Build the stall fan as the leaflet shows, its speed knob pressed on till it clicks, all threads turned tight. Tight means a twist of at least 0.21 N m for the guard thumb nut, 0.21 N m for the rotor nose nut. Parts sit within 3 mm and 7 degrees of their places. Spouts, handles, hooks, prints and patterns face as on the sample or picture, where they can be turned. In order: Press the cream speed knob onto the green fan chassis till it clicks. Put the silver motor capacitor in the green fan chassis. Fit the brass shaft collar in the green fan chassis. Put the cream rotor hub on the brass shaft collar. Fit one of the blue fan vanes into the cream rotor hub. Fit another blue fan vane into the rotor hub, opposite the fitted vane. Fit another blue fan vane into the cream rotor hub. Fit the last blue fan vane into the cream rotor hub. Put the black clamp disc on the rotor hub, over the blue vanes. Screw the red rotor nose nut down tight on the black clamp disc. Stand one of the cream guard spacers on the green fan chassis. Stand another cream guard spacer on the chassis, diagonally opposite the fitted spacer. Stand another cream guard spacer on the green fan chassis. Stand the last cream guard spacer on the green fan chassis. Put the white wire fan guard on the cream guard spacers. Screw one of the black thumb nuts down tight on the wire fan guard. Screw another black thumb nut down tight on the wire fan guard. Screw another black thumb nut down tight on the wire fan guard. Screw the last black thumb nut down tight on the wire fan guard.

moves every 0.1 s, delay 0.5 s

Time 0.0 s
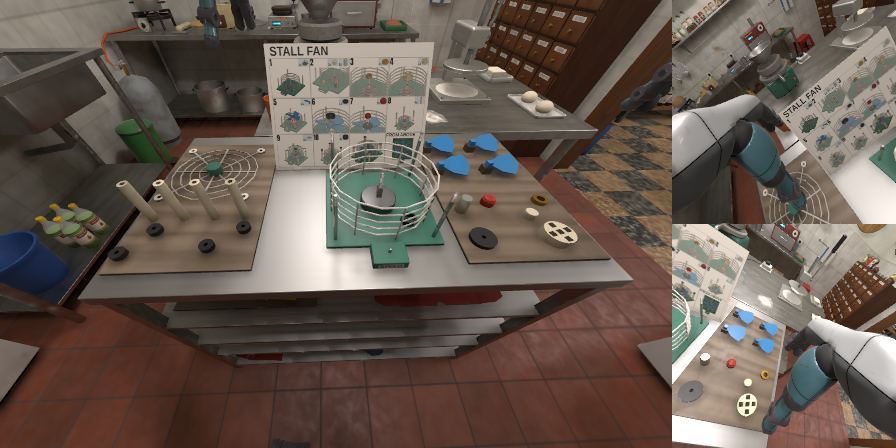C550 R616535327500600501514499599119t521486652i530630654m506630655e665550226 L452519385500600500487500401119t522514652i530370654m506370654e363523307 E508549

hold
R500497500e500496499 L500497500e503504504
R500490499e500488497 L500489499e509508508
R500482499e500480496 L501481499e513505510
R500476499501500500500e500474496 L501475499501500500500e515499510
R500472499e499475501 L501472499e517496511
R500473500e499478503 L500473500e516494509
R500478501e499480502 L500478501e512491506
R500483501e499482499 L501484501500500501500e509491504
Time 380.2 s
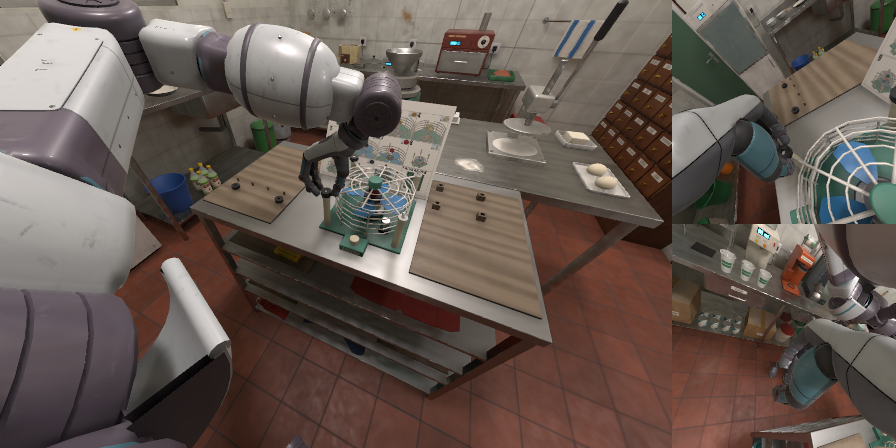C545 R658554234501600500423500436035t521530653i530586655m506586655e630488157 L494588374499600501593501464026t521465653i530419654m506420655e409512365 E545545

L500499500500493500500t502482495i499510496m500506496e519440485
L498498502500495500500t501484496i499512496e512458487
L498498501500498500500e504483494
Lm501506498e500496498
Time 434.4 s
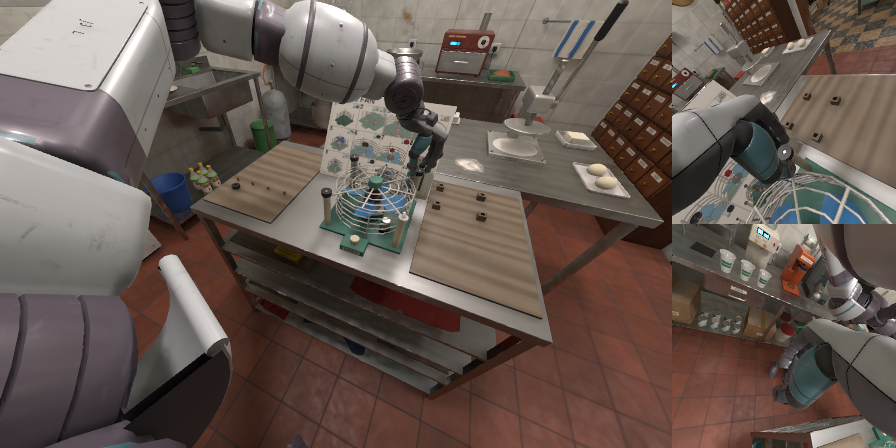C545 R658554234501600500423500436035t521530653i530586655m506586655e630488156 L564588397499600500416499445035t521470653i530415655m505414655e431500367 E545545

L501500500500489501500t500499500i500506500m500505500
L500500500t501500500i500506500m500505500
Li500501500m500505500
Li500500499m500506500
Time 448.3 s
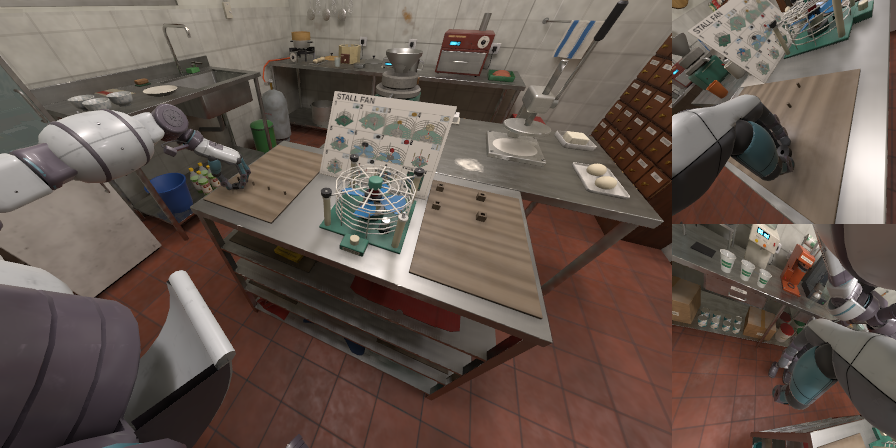C545 R658554234501600500423500436035t521530653i530586655m506586655e630488156 L408616421498600501406498466020t522462653i530423655m506422655e344557310 E545545

L542477478500483500500t501487497i500507498e495495491
L548483476500483499500t501486497i500508498e496495493
L549485475500484499500t501485496m501506498e499495499
L549486475500484499500e501493504
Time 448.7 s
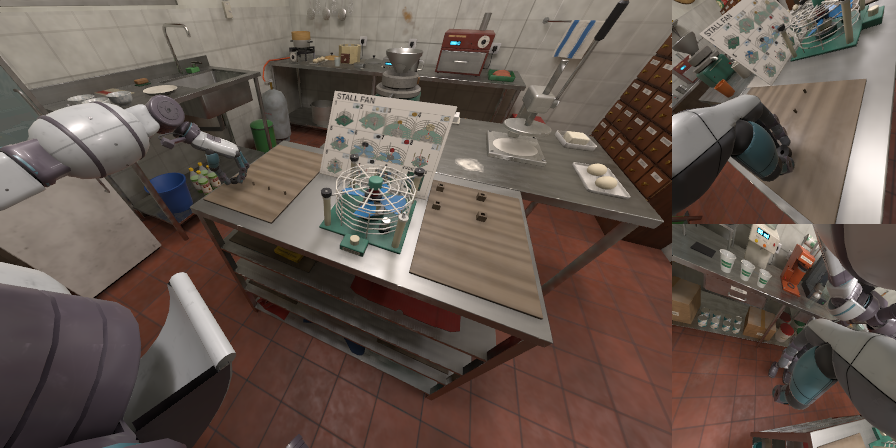C545 R658554234501600500423500436035t521530653i530586655m506586655e630488156 L409608420498600500409498459020t522463653i530422654m505422654e343556308 E545545

L549486475500484499500e504493510
L549486474500485499500e507495515
L549487474499485500500e509493521
L549486475499484500500e513489528
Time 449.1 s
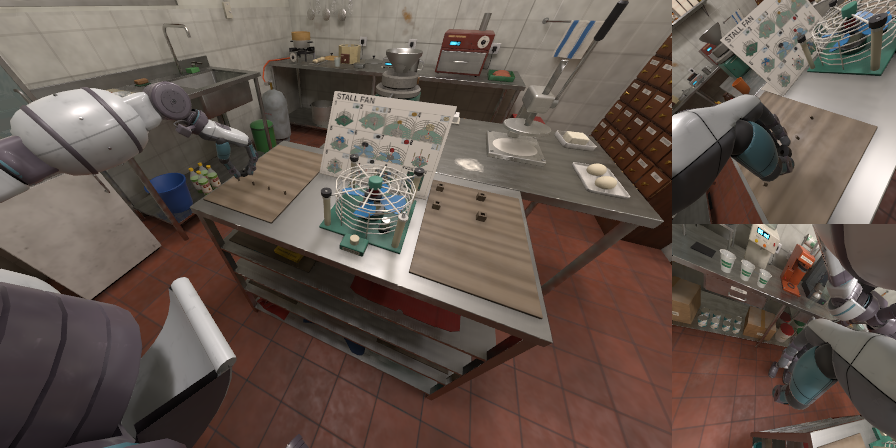C545 R658554234501600500423500436035t521530653i530586655m506586655e630488156 L425596412498600501422498438020t521463653i530423654m505422654e340554304 E545545

L549487476500484500500e517489533
L549486475500484500500e523487539
L548486475500484500500e530485544
L548487475499484500500
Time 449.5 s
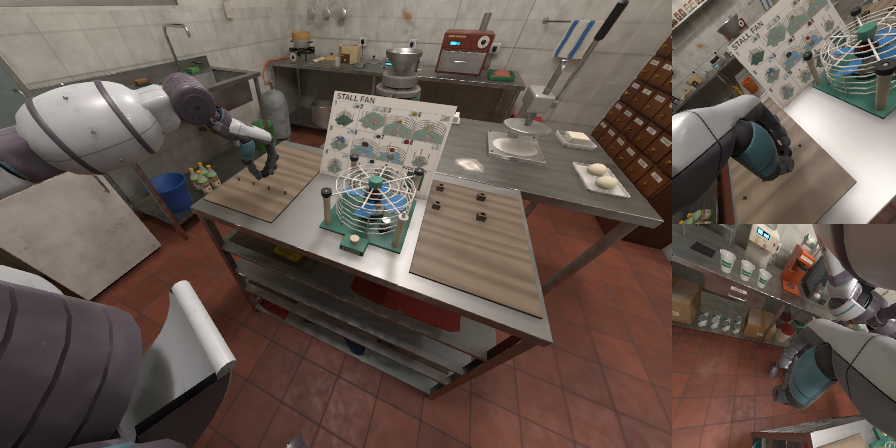C545 R658554234501600500423500436035t521530653i530586655m506586655e630488157 L446591401498600501438500421020t521462653i530423654m506422655e342551308 E545545

L549486476499484500500
L549486476500484500500
L549486475500484500500
L549486475499484500500
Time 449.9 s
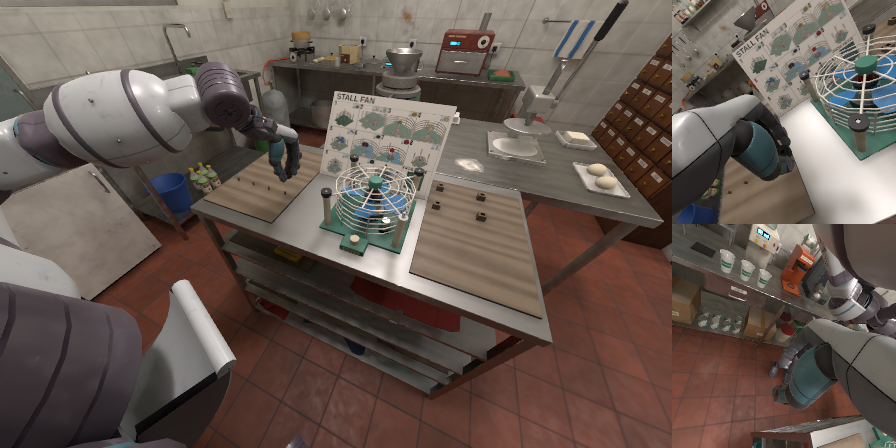C545 R658554234501600500423500436035t521530653i530586655m506586655e630488156 L467585390499600502459501409020t521462653i530423654m506422655e349546322 E545545

L549486475499484501500e572470546
L549486475500484501500
L549485475500484501500
L550486475499484500500e581466526
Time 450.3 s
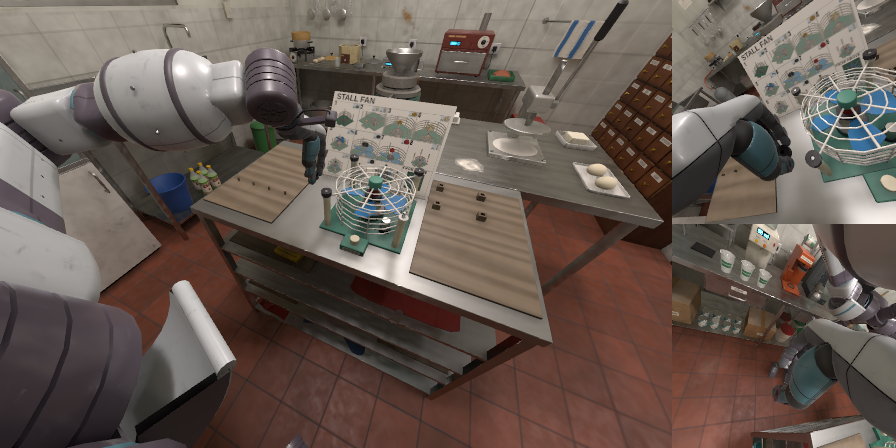C545 R658554234501600500423500436035t521530653i530586655m506586655e630488156 L488579379500600502481502402020t521462653i530423654m506422655e367538342 E545545

L550487475499484500500e580456517
L549490476500483501500e579445507
L546495477500482501500e577451500
L537508481500482500500e566463495
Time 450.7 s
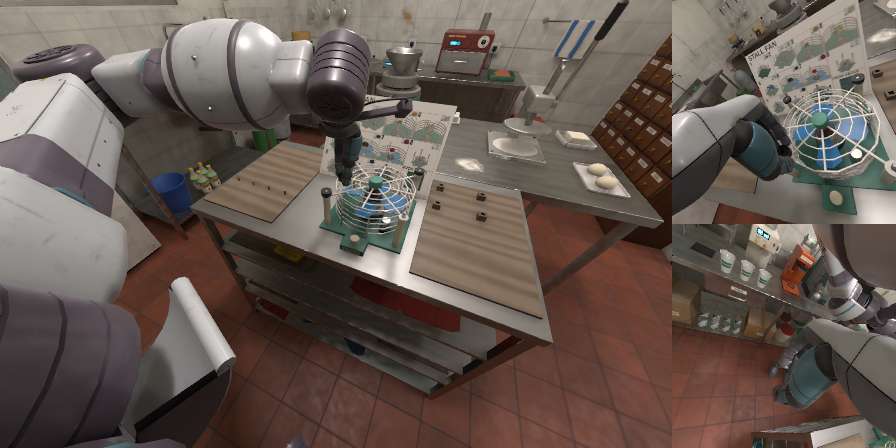C545 R658554234501600500423500436035t521530653i530586655m506586655e630488156 L508573368501600502505502400020t521462653i530423654m506422655e395526361 E545545

L527520486500482500500e554481496
L515526493499486500500e536497499
L507524497499490500500e522499499
L502518500500494500500e512495498
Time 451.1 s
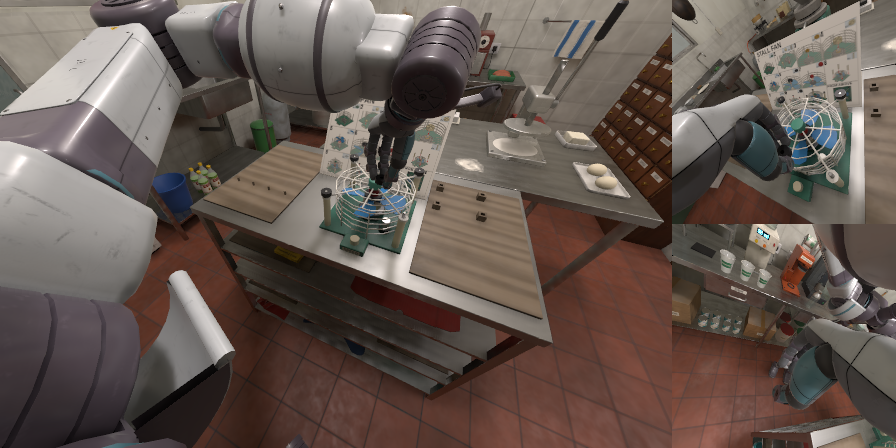C545 R658554234501600500423500436035t521530653i530586655m506586655e630488156 L530568357501600501528501404020t521462653i530423654m506422655e429509369 E545545

L500510499500497499500e506493497
L500506499500498499500t500488497i499507498e501496499
L500504500t500491498i500506499m500505498
hold
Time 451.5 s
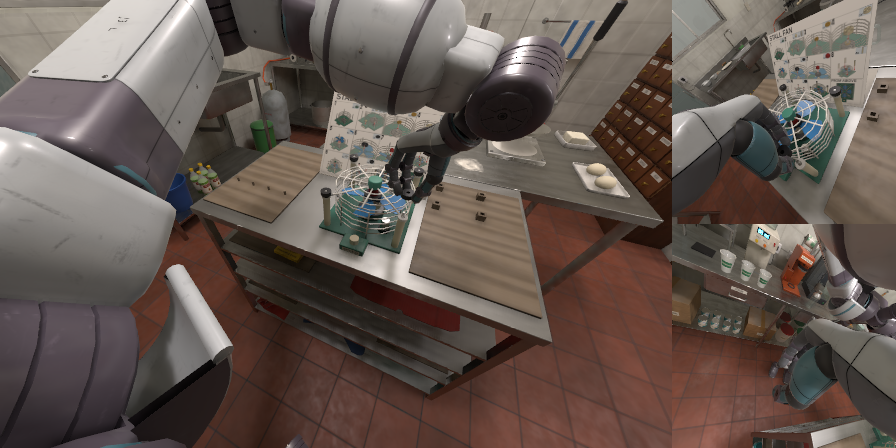C545 R658554234501600500423500436035t521530653i530586655m506586655e630488157 L542575351500600501551501414020t521462653i530423654m506422655e452499368 E545545

L500501501
hold
hold
hold
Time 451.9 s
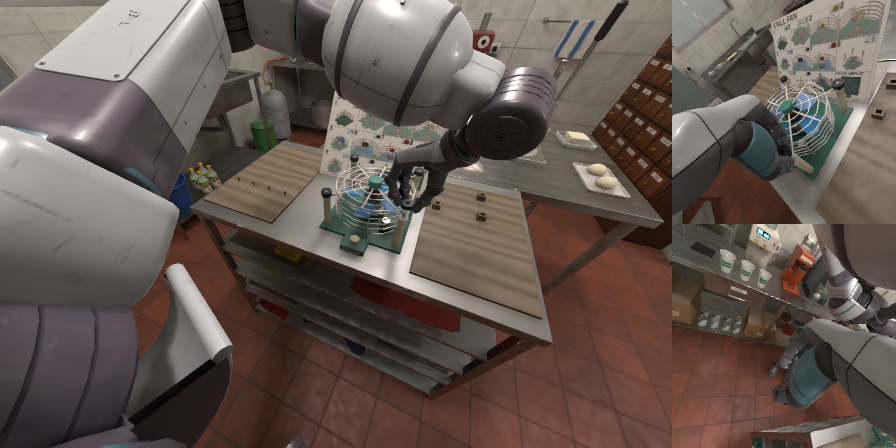C545 R658554234501600500423500436035t521530653i530586655m506586655e630488157 L543581350500600501556501417020t521462653i530423654m506422655e456497367 E545545

hold
hold
L500502500
L500505500
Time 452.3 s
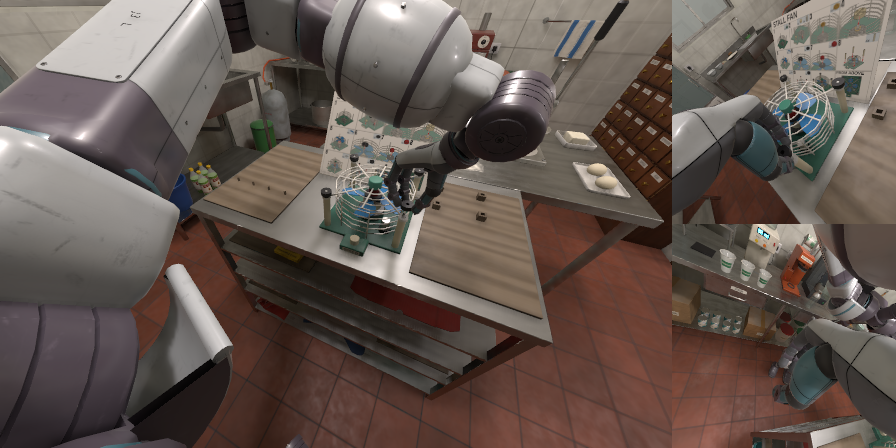C545 R658554234501600500423500436035t521530653i530586655m506586655e630488156 L543581350500600501557501418020t521463653i530423655m506422655e456497367 E545545

L500507500
L500507500500500501500
L500506500
L500505500
L500503500
L500503500t501489497i499505498
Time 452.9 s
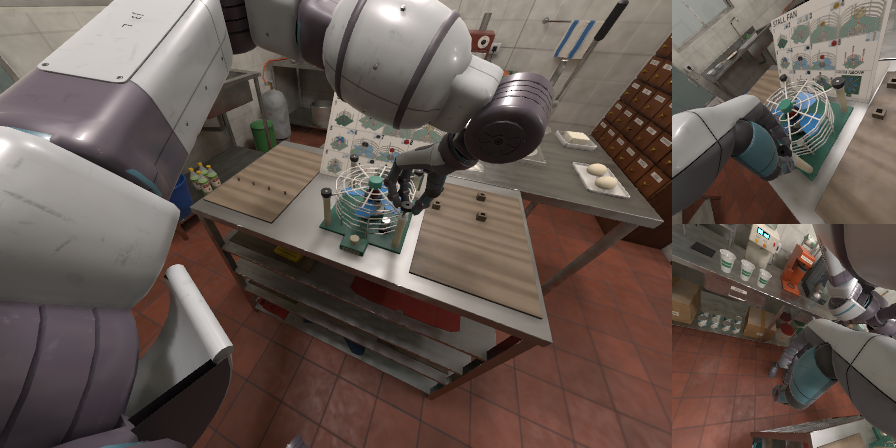C545 R658554234501600500423500436035t521530653i530586655m506586655e630488156 L543582350501600501557501418020t521463653i530423655m506422655e456498368 E545545

Lt501487497i499506498m500505498
Lt502486496i499507497m500506498
L500503500t502485496
hold
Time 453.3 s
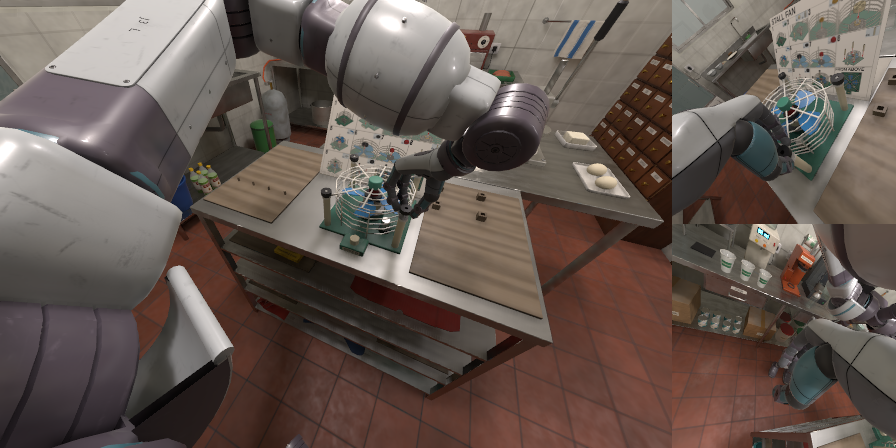C545 R658554234501600500423500436035t521530653i530586655m506586655e630488156 L543585350500600501557501418020t521463653i530423655m506422654e457499368 E545545

hold
L500499501
L500496501
L500495500t501488497i500506498m501505498
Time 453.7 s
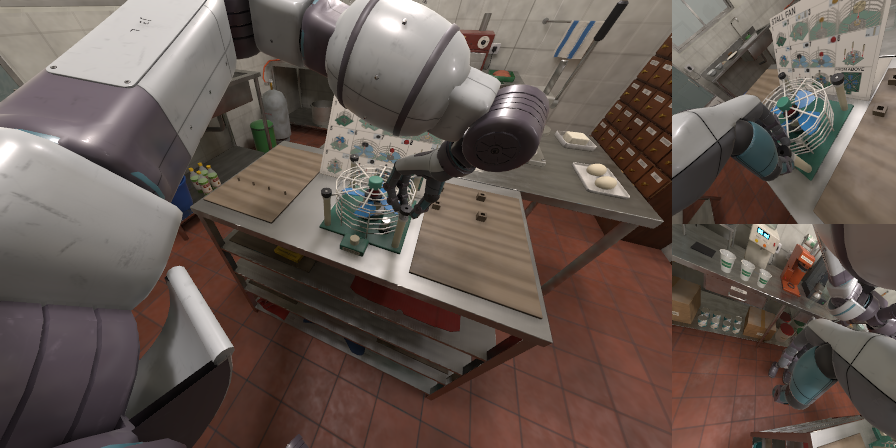C545 R658554234501600500423500436035t521530653i530586655m506586655e630488157 L543585351500600501557501418020t521463653i530423654m505423654e457499368 E545545

L500495500t501490498i500505499
L500496500
hold
L500499500
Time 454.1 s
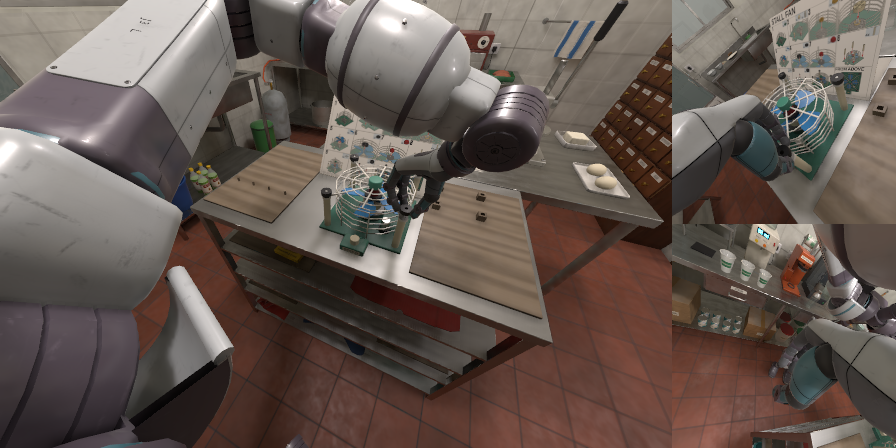C545 R658554234501600500423500436035t521530653i530586655m506586655e630488157 L543585351500600501557501418020t521463653i530423654m505422654e457499368 E545545

hold
hold
hold
hold
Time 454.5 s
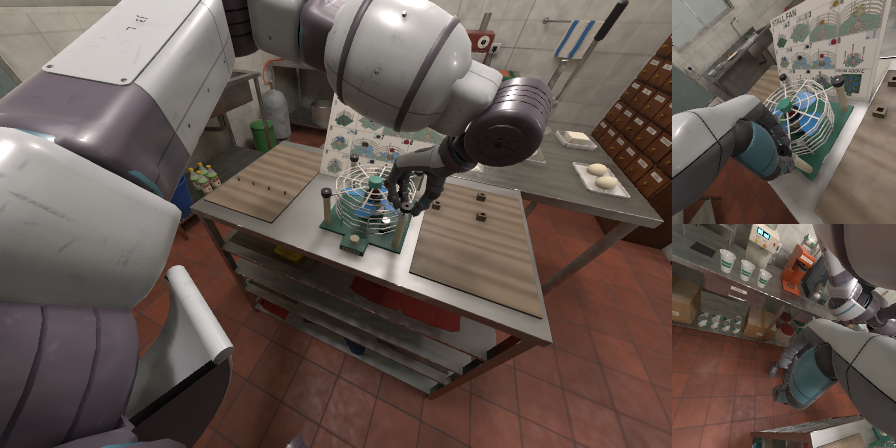C545 R658554234501600500423500436035t521530653i530586655m506586655e630488156 L543583351500600501557501418020t521463654i530423654m506422654e456498368 E545545

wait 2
L500502500
L499505501
L499506501
L500506500
L500504499
L500503500
Le500497499
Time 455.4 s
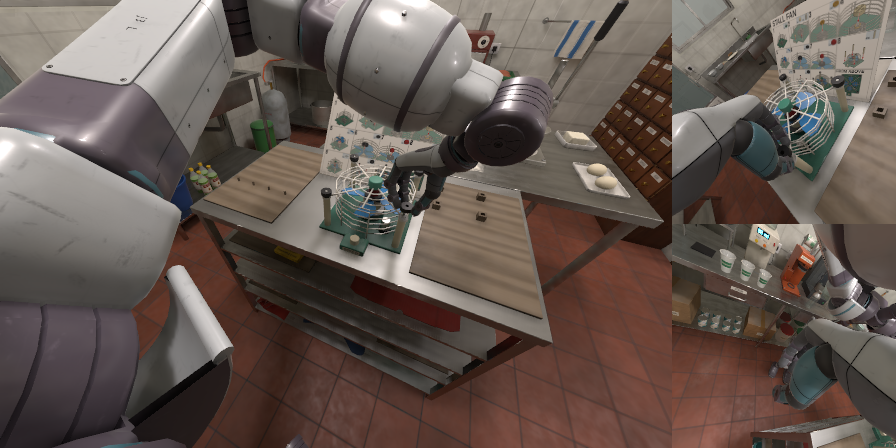C545 R658554234501600500423500436035t521530653i530586655m506586655e630488156 L543583351500600501557501418020t521463654i530423654m506422654e456498368 E545545

hold
hold
hold
L500502500
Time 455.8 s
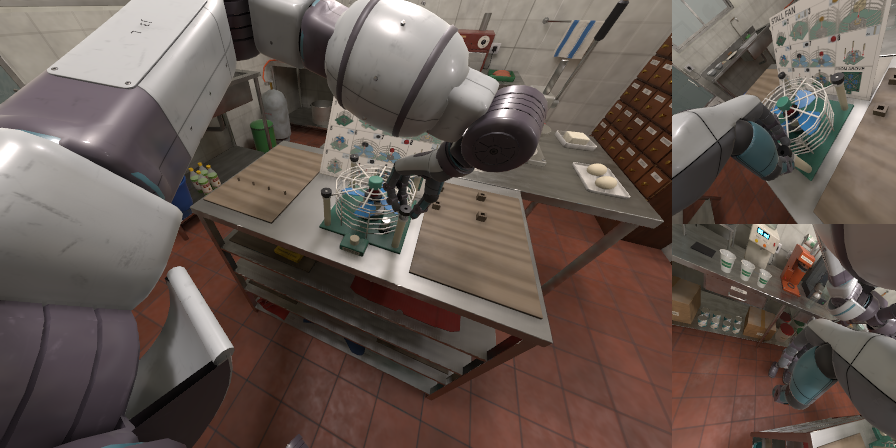C545 R658554234501600500423500436035t521530653i530586655m506586655e630488156 L543585351500600501557501418020t521463654i530423654m506422654e457500368 E545545

L500504500
L500504500
L500503500
hold
hold
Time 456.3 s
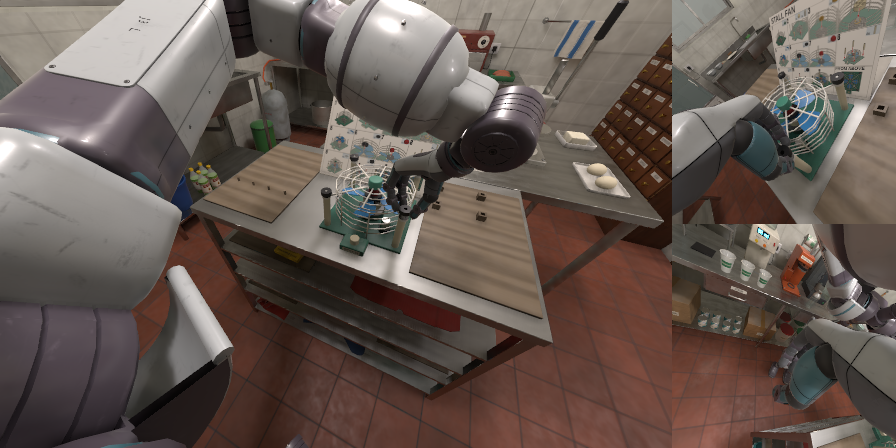C545 R658554234501600500423500436035t521530653i530586655m506586655e630488156 L543585351500600501557501418020t521463654i530423654m506422654e457499368 E545545

hold
L501500500
L501501500
hold
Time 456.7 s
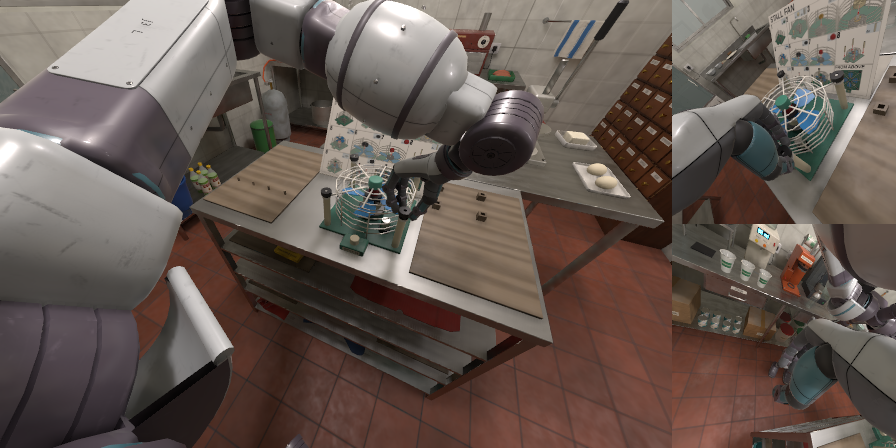C545 R658554234501600500423500436035t521530653i530586655m506586655e630488156 L543587351500600501557501418020t521463654i530423654m506422654e457500368 E545545

Lt500488497i500506498
Lt500487496i500507498
Lt501485496i500508498m500506498
L500501500500501500500t501484495i500509497m500507497
L500500500500511500500t501483495i499510497
L500500499500523500500m501508497
L500500499500534499500t501488497i500507498m501506498e469499501
L500500499500541499500t501487497i500507498
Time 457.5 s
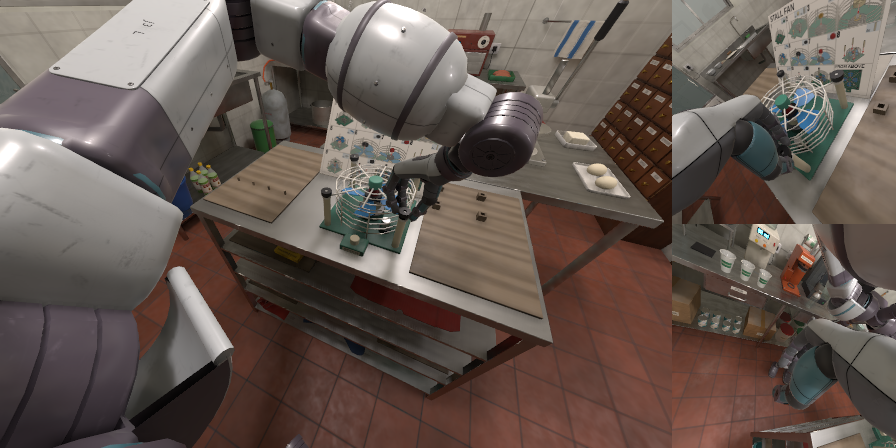C545 R658554234501600500423500436035t521530653i530586655m506586655e630488156 L543587351500600501557501418020t521463653i530423654m506422654e457500368 E545545

L499500498500545500500t501485496i500508498m500507498e449519504
L499500499500546500500t502483495i499509497
L499500499499546499500i499510497m500508497
L498500499499546499500t501483495e436522494
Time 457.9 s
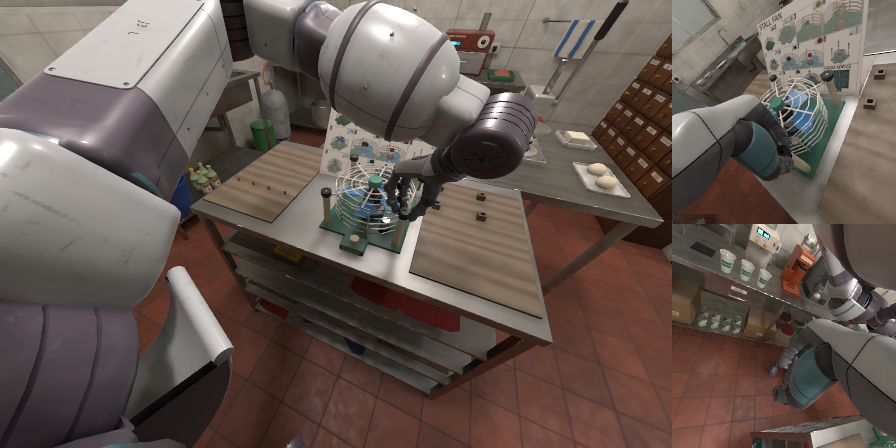C545 R658554234501600500423500436035t521530653i530586655m506586655e630488156 L543587351499600501543501410019t521462653i530423654m506422654e454500369 E545545

L498500499499546499500i500510497
L498499499499545499500e447520489
L498499500498542498500
L498499500498538498500e467513490
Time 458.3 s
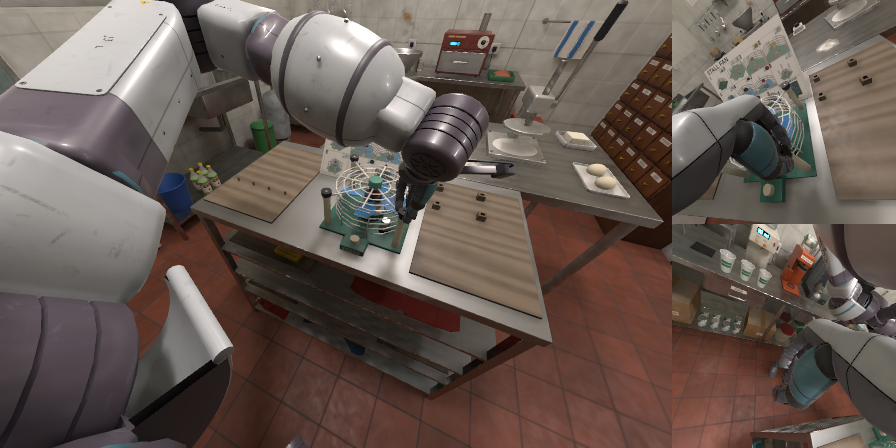C545 R658554234501600500423500436035t521530653i530586655m506586655e630488156 L543587350499600502481501402019t521462653i530423654m505422654e435506370 E545545

L498500500498536499500
L499500500499534500500
L499499501499532499500
L499499501498532499500e499513501
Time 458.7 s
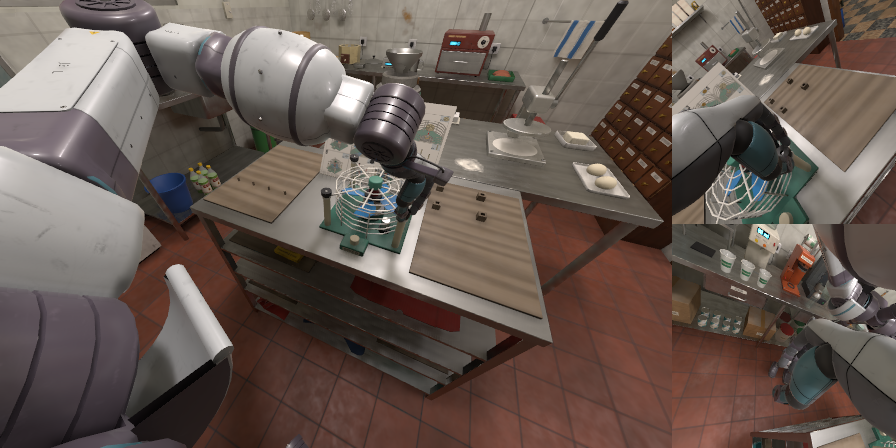C545 R658554234501600500423500436035t521530653i530586655m506586655e630488156 L542587350498600503424500435019t522462653i530423654m505422654e412514366 E545545

L499499501498532500500e504516504
L499500501499533500500
L499500501499535500500
L499499502499537501500
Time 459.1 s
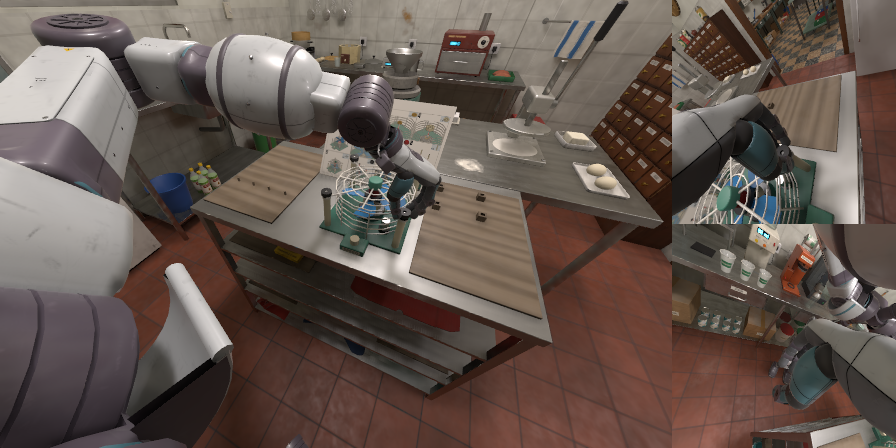C545 R658554234501600500423500436035t521530653i530586655m506586655e630488156 L541588350499600503401499484019t522462653i530423654m505422654e402519364 E545545

L500499502499539501500
L500500502499543501500
L500499502499545502500e545500513
L500499502499546502500e549497512
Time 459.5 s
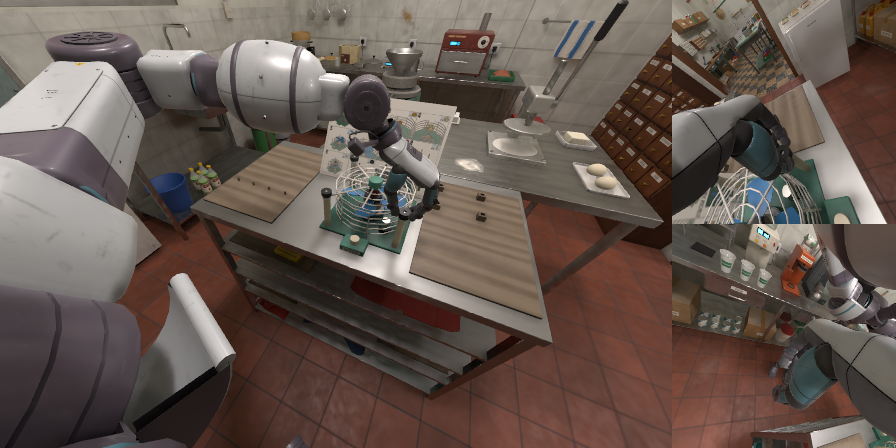C545 R658554234501600500423500436035t521530653i530586655m506586655e630488156 L540588350500600502405499531019t522462653i530423654m505422654e403524365 E545545

L501500502500546502500
Re499500500 L501499502500546502500e550497508
L501499502500546502500t500492498i500505499m501504499
L501499502500546502500t500501500i500501500m500501500e547495504
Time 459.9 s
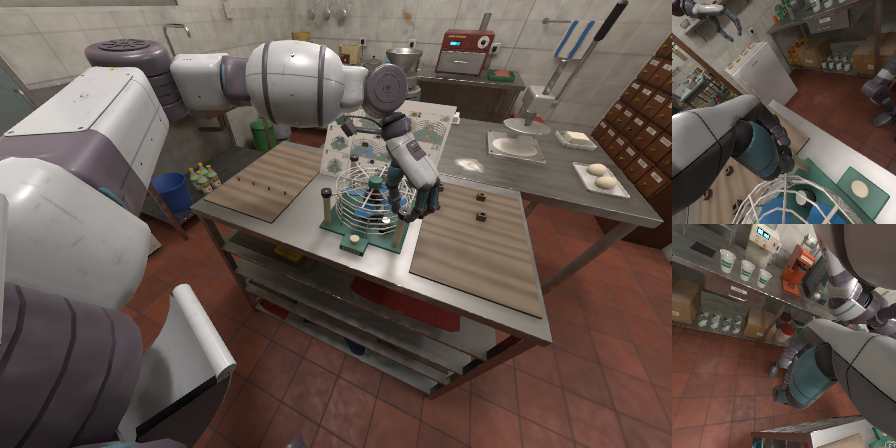C545 R658554234501600500423500436035t521530653i530586655m506586655e630488157 L540588350501600502438499578019t522462653i530423654m505422654e414526369 E545545

L501499502500542502500i500499500m500499500
L501500501501535502500e533495501
L501500501501523502500t500501500i500500499m500499500
L501499500501511501500i500499500m500499500
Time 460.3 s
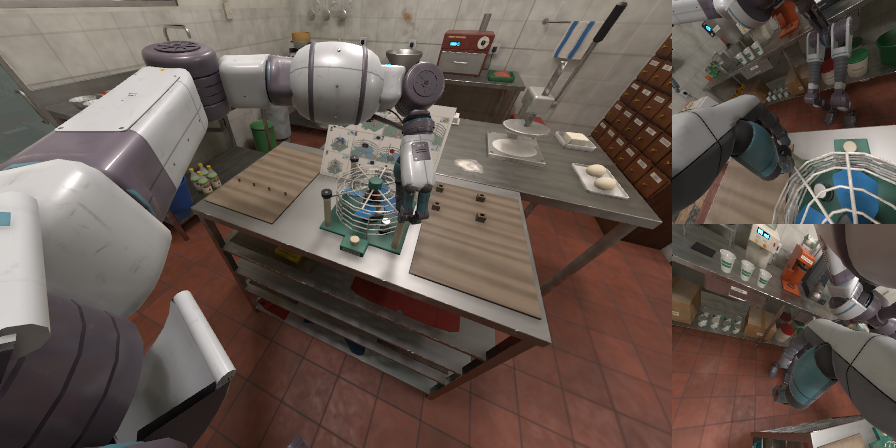C545 R658555234501600500423500436035t521530653i530586655m506586655e630488157 L540589351501600501501499600019t522462653i530423654m505422654e433526373 E545545

L500500500500497501500t500505500i500496500m500495500
L499500500500484501500t499506500i500494500m500493499e489500501
L499500499500471500500t499504500m500495500
L499499499500462500500i500498500m501499500e467502500
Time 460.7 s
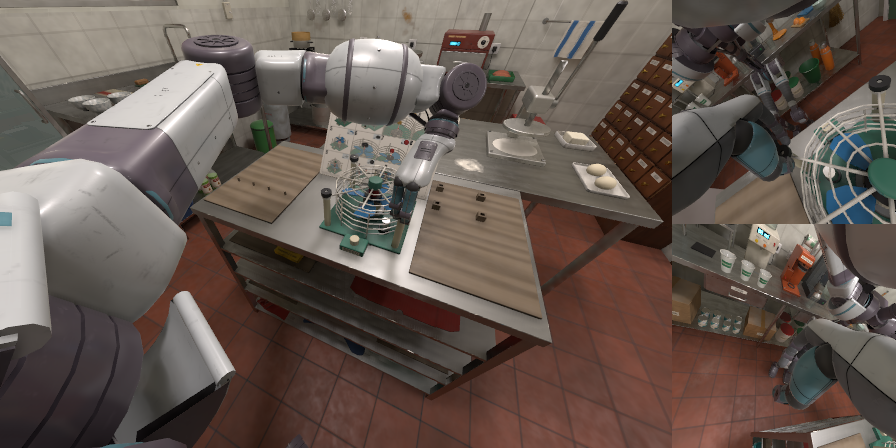C545 R658554234501600500423500436035t521530653i530586655m506586655e630488157 L540588352501600500557499582023t522464653i530421655m505421655e449525374 E545545

L499500498499457500500
Re500500501 L499499499499455499500e456501496
L499500499500454499500
L500499499500454499500e453502492
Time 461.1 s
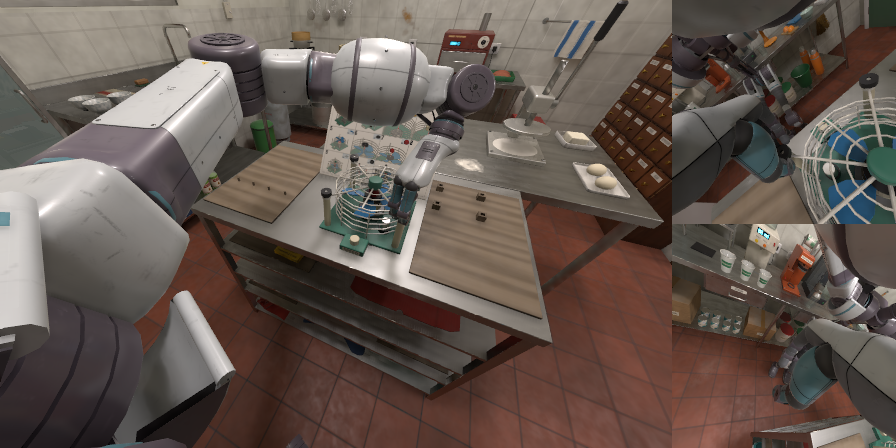C545 R658554234501600500423500436035t521530653i530586655m506586655e630488157 L540588352500600500557500582031t522468653i530417655m505416655e450524374 E545545

L500499498499455499500
L500499498499455498500e454498488
L500499499500456498500
L500498499500457498500
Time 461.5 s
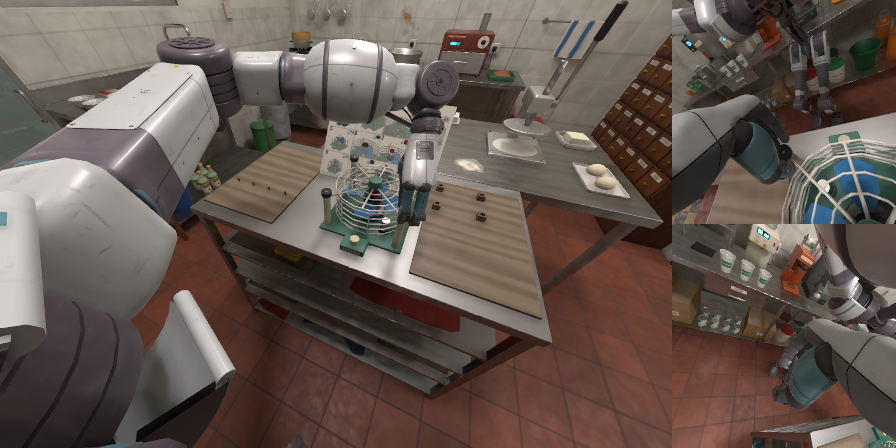C545 R658554234501600500423500436035t521530653i530586655m506586655e630488157 L540588351499600501501499600034t521469653i530414655m506415655e435525373 E545545

L501499499499460499500
L501499499499463498500e477496490
L501500499500465499500
L500499499501466499500
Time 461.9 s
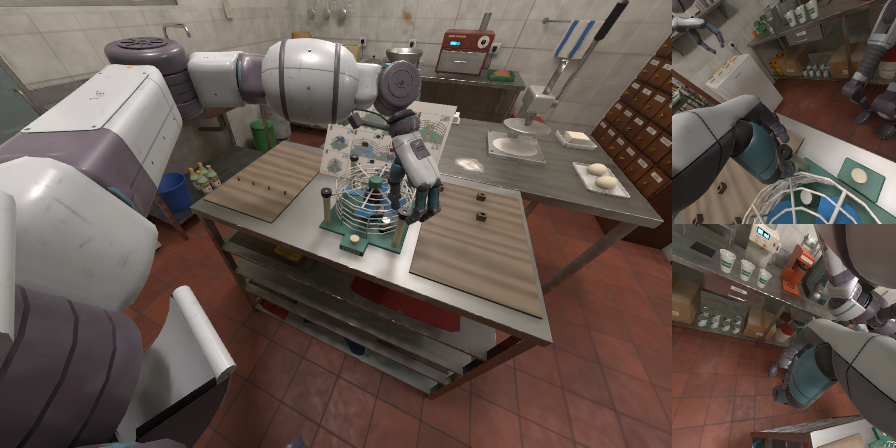C545 R658554234501600500423500436035t521530653i530586655m506586655e630488156 L540588350498600501439498579034t521469653i530415655m506415655e416525369 E545545

L501498499501467499500
L501499499500467499500
L501500500500465499500
L501500500501463500500
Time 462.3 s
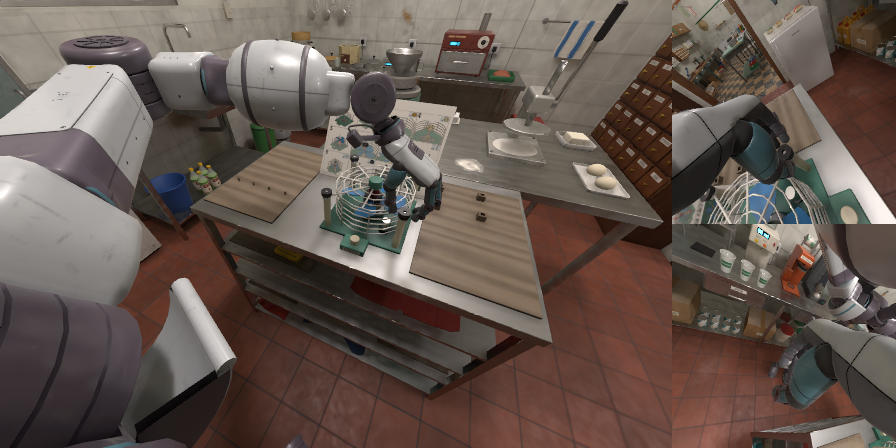C545 R658554234501600500423500436035t521530653i530586655m506586655e630488157 L541588350498600501405498532034t521469653i530415655m506415655e404524365 E545545

L501500500501461500500
L501500499501458500500
L501500500501455501500e546485513
L502499500501455501500
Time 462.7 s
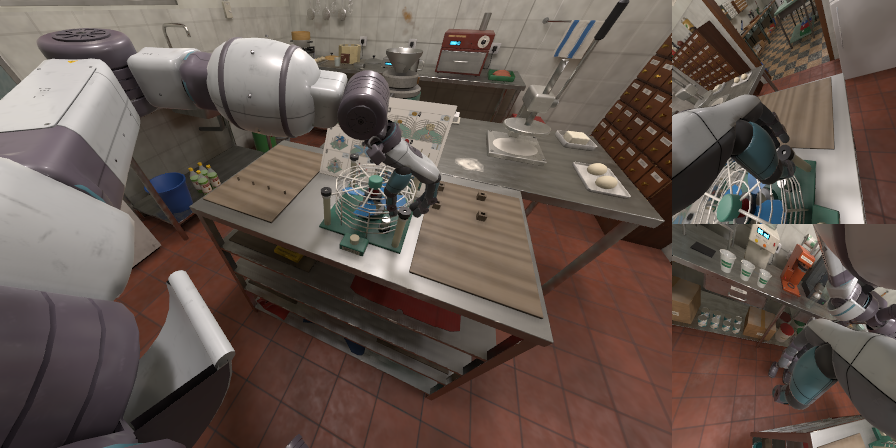C545 R658553234501600500423500436035t521530653i530586655m506586655e630487157 L541587350499600501401499483034t521469653i530415655m506415655e401522364 E545545

L502499500501455501500e558484511
L501501500501455501500
L501499501501454501500e560486505
L501500500501454502500e560475500
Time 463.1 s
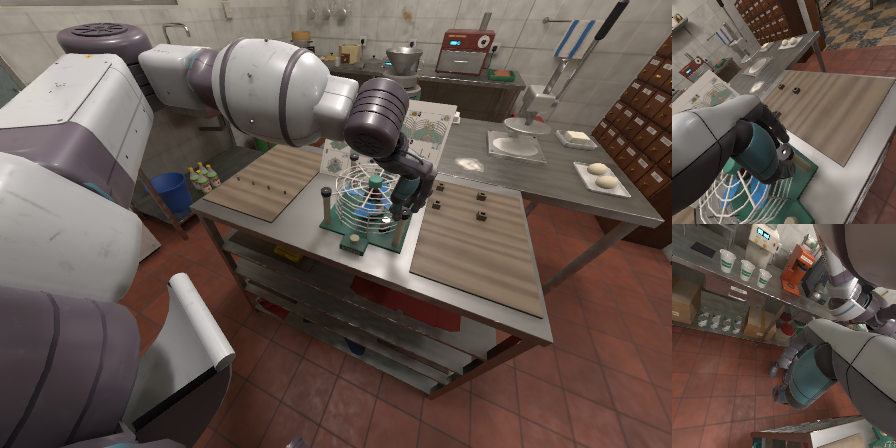C545 R658553234501600500423500436035t521530653i530586655m506586655e630487157 L541587350500600500426500432034t521469653i530415655m506415655e410520367 E545545

L501499500501455502500e556469495
L501498500501455502500e549468492
L500499500500459502500t500495500i500503500m500504500e540470490
L500499501500466502500t500494500i500505500m500505500e530473490
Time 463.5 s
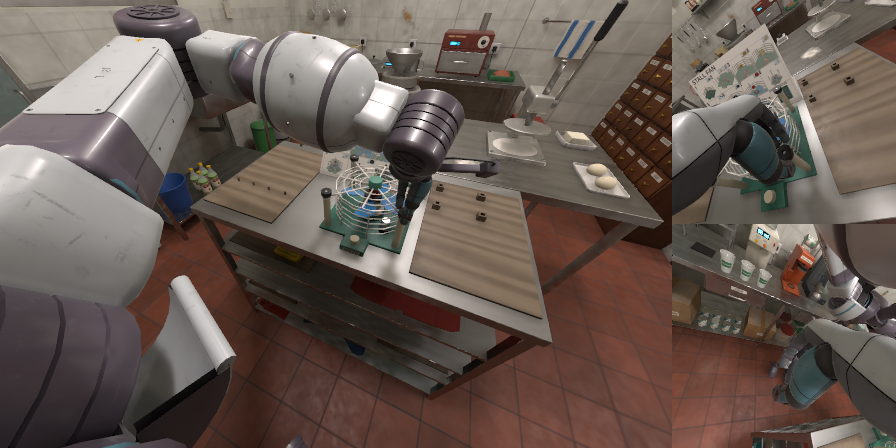C545 R658554234501600500423500436035t521530653i530586655m506586655e630488157 L542587351502600500483500401034t521469653i530415655m506415655e431516371 E545545

L500499501500477501500t500494500i500505500m500505500
L500499500500489501500t500495500i500505500m500505500
Lt500501500i500505500m500505500
Li499500500m500506500
